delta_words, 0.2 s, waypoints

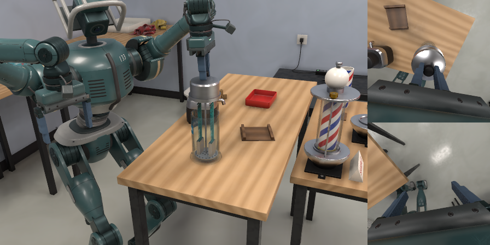R -320 415 847, 0 100 0, -72 0 -69, 110. L 49 350 1066, 6 100 -2, -35 0 -94, 24. Base. Camera 644, -2 43 90, 100 4 0

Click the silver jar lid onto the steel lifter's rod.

R right 0 L right 1 down 30 close 24 B500500500
